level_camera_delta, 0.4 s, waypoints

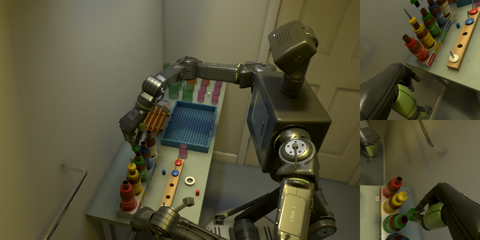R -151 778 799, 0 100 0, -77 0 -64, 0, tips 15 37 124, 17 54 125, 7 45 63, -10 42 56, -22 42 51. L -79 899 518, 1 100 0, 67 -1 -75, 41, tips 15 -8 124, 15 -85 125, 6 -44 75, -10 -40 66, -21 -39 59. Base. Camera 1021, 1 64 77, 100 -2 0

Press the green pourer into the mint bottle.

R493505507500502500500t502511497i502489496m500500500r500499501l500500500 L500500500500500500499t500500500i500500500m500500500r500501500l500500500 B500500500
